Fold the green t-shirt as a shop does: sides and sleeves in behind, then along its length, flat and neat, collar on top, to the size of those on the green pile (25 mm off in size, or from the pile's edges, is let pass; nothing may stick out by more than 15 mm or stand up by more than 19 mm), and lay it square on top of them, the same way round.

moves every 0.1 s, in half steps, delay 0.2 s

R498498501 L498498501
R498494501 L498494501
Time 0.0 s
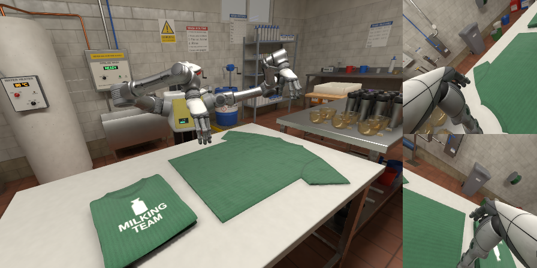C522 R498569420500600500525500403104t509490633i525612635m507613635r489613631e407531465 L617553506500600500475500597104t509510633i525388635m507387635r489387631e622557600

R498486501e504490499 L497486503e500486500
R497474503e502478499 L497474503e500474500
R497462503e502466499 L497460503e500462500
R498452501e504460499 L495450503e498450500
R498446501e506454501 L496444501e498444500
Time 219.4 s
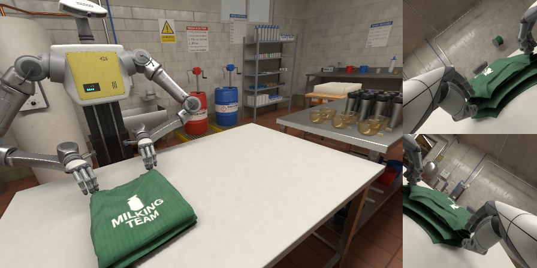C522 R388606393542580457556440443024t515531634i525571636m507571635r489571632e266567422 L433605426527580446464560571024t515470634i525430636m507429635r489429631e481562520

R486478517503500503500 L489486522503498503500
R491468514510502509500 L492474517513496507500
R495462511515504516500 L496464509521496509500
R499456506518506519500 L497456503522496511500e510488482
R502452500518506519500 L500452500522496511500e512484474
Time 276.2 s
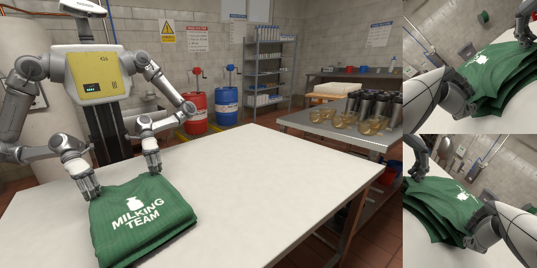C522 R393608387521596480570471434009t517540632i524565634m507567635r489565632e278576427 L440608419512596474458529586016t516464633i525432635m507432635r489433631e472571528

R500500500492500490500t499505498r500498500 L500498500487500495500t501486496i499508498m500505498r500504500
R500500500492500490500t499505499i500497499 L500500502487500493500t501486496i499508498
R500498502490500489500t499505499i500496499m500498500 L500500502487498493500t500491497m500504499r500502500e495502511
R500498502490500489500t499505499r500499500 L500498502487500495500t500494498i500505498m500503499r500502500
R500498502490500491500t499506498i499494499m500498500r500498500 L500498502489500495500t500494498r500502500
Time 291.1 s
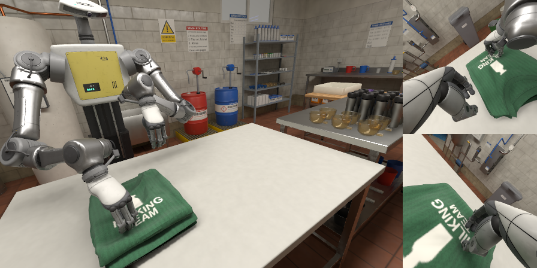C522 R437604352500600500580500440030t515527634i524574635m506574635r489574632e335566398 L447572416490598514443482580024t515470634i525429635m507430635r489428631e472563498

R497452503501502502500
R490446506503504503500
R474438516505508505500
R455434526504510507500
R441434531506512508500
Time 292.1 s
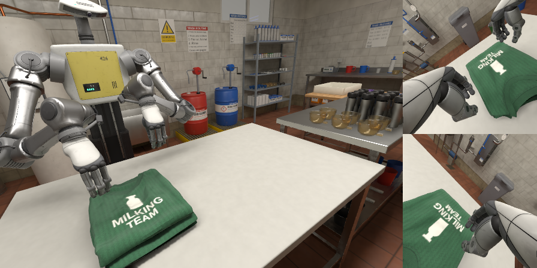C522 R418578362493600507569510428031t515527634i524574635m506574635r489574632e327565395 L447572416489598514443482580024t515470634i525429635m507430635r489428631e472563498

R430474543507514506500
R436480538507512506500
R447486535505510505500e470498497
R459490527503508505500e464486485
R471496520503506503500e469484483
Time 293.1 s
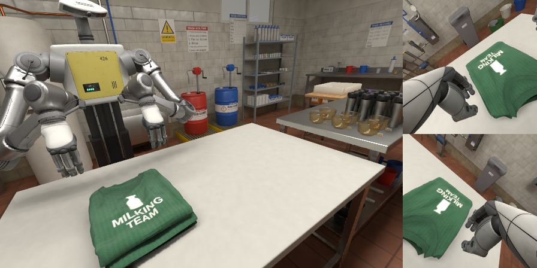C522 R396571375490599514557517420031t515527634i524574636m506574635r489574632e313565394 L447572416490598514443482580024t515470634i525429635m507430635r489428631e472563498

Rt500498500i500502500m500502500r500502500 Lt500502500i500498500m500497500r500498500
R498496501e493494494 L500496502499500498500i500497500e510492500
R496494501499498498500m500502500e486488489 L503494505i500498500e519486505
R490490498495498497500t499497500i500504500m500504500r500504500e477484484 L508490508497500497500t499504500i500496500m500497500r500496500e526482510
R486488497495498497500t500498500i500502500m500502500r500502500e473482485 L512488511495502497500t500502500i500498500m500498500r500498500e527482515
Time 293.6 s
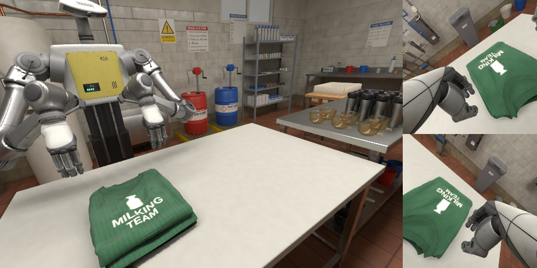C522 R396571374490599514558517420034t514525634i524576636m507576635r489576632e312564393 L448572416491599513443484580028t515471634i525427635m507427635r489427631e474562498

R482482496493498494500t499496500i500504500m500504500r500505500e469486491 L515484514491504496500t499505500i500495500m500495500r500495500e526486520
R477480493492498492500t500498500i500501500m500501500r500501500 L517480516489504493500t500502500i500499500m500498500r500499500
R471476491488496491500t499496500i500504500m500504500r500504500 L522476522489504493500t499505500i500496500m500496500r500496500
R468474488488496491500t500499500i500501500m500501500r500501500 L526474522487504493500t500502500i500498500m500499500r500498500
R468476488488496491500t499496500i500504500m500504500r500504500 L528474523486504491500t499505500i500495500m500495500r500495500
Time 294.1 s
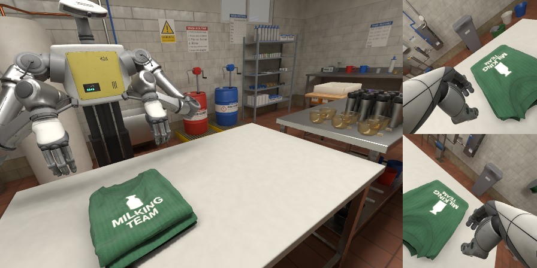C522 R390566372497600504561506421044t514521634i524581636m507581635r489582632e303561391 L453567420496600505445494583039t514477634i525422635m507421635r489421631e480559504

R468476488486496491500t500499500i500501500m500501500r500501500 L530474521486504491500t500502500i500499500m500498500r500498500
R466478488488496491500t499496500i500504500m500504500r500504500 L529478523488504491500t499504500i500496500m500496500r500496500
R464478487488496491500t500499500i500501500m500501500r500501500 L529478523487504493500t500501500i500499500m500499500r500499500
R464480487490496491500t499496500i500504500m500504500r500504500 L529478525487506493500t499504500i500495500m500496500r500496500
R464482487490496491500t500499500i500501500m500501500r500501500 L529480525489506493500t500502500i500499500m500499500r500499500
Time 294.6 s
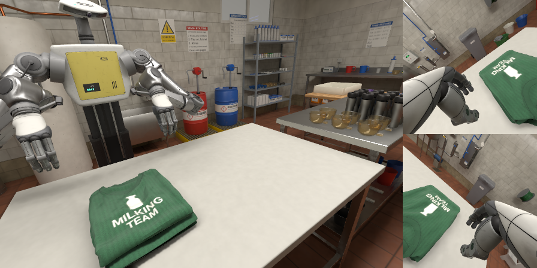C522 R383561368504600494563493423051t513517634i525584636m507585636r488585632e290559394 L460562424503600494448507585048t513481634i525417635m507417635r489417631e485557515

R464484487490496491500t499496500i500504500m500504500r500504500 L529482527489504493500t499504500i500496500m500496500r500496500
R464484487490496491500t500499500i500501500m500501500r500501500 L529482527489504493500t500501500i500499500m500499500r500499500
R468486488492496492500t499496500i500504500m500504500r500504500e463502526 L523484524491504494500t499504500i500496500m500496500r500496500e513486548
R478486491493496494500t499493500i500506500m500506500r500506500e525560553 L520488519493502496500t499507500i500493500m500493500r500493500e511488540
R481488493493496494500t500498500i500502500m500502500r500502500e603618586 L517492516493502496500t500502500i500498500m500498500r500498500
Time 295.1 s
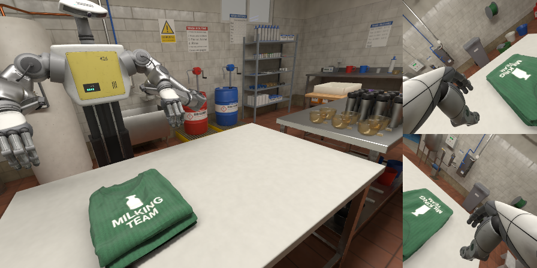C522 R374556363513598486565481427058t513514634i525588636m507588636r488589632e276557400 L468557430509598484453518586055t513485634i525413635m507413635r489413631e489554529

R483492494495498497500t500497500i500503500m500503500r500503500e648624598 L517494516495502497500t500503500i500497500m500497500r500497500
R484498498496500499500t499495500i500505500m500505500r500505500e642590585 L515494514495502497500
R487500501t499491500i500509500m500509500r500509500e605548553 L508494510t499505500i500495500m500495500r500494500
R491500502498500501500e563524527 L503496507t499508500i500492500m500492500r500492500
Re529508509 Lt499508500i500493500m500492500r500493500
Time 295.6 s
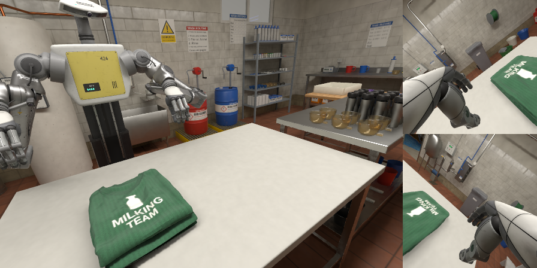C522 R370555361517597483566476429075t511505634i525597636m507597636r488598632e304581421 L472555433511597479454524586067t512490634i525407635m507407635r489407631e490552536

hold
hold
hold
hold
hold
hold
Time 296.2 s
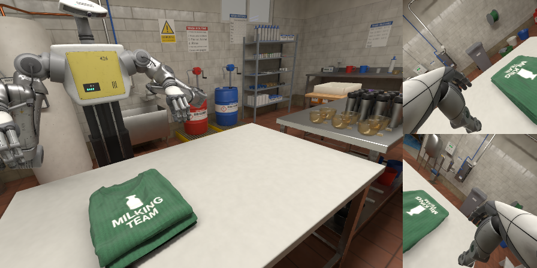C522 R370555361516597482566476429083t511502634i525600636m507600636r488601632e308582422 L472555433511597479454524586082t511498634i525401635m507400635r489400631e490552537

hold
hold
hold
hold
hold
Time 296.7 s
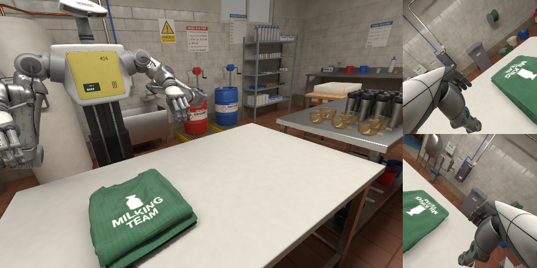C522 R370555361516597482566476429083t511502634i525600636m507600636r488601632e308582422 L472555433511597479454524586082t511498634i525401635m507400635r489400631e490552537

hold
hold
hold
hold
hold
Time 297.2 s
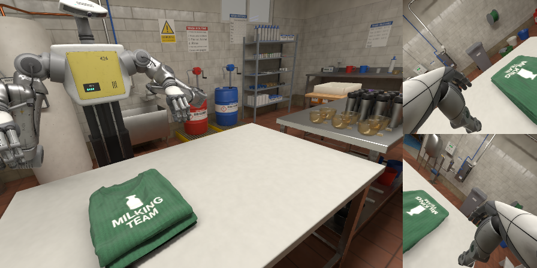C522 R370555361516597482566476429083t511502634i525600636m507600636r488601632e308582422 L472555433511597479454524586082t511498634i525401635m507400635r489400631e490552537

done
